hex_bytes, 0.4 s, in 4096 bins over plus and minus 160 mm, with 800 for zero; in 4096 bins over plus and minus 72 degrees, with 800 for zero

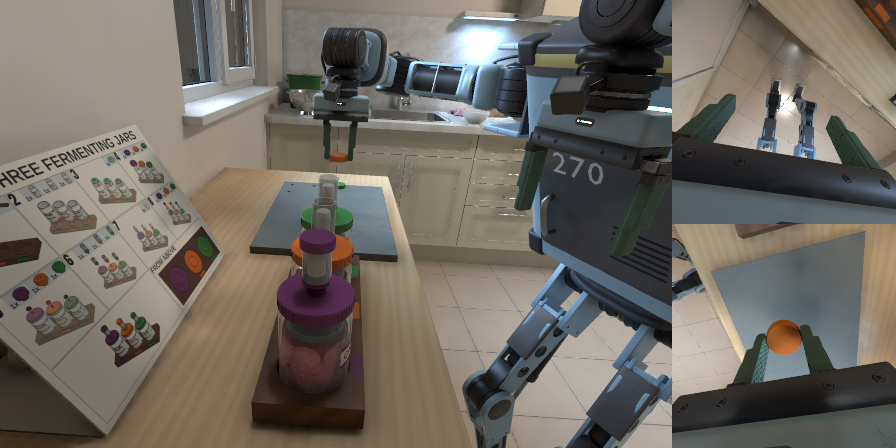R 15 189 788, -1 100 0, -100 -1 3, 39. L 267 152 376, 0 100 0, -37 0 93, 110. Base. Camera 396, 2 41 91, 100 -5 0

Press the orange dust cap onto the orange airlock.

C9083D6C1800800800FFF800800800800800800000800800800
